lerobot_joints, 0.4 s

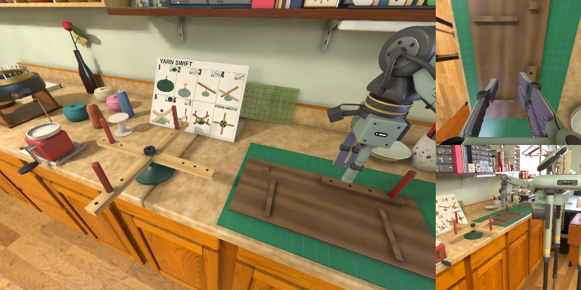R joints 74 111 -65 102 -62 109 -53, 633 -131 146, -1 1 -100, 100 1 -1, 40. Torso joints 618. Base. Camera 236 33 447, 74 30 -61, 38 -93 0
{"j1.pos": 74.2, "j2.pos": 110.8, "j3.pos": -64.9, "j4.pos": 101.9, "j5.pos": -62.4, "j6.pos": 108.5, "j7.pos": -53.2, "grip.pos": 33, "t1.pos": 618.2, "forward.pos": 0.0, "left.pos": 0.0, "turn_left.pos": 0.0}

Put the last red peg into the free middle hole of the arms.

{"j1.pos": 72.2, "j2.pos": 109.5, "j3.pos": -70.0, "j4.pos": 83.3, "j5.pos": -71.6, "j6.pos": 111.2, "j7.pos": -72.4, "grip.pos": 33, "t1.pos": 617.5, "forward.pos": 0.0, "left.pos": 0.0, "turn_left.pos": 0.0}
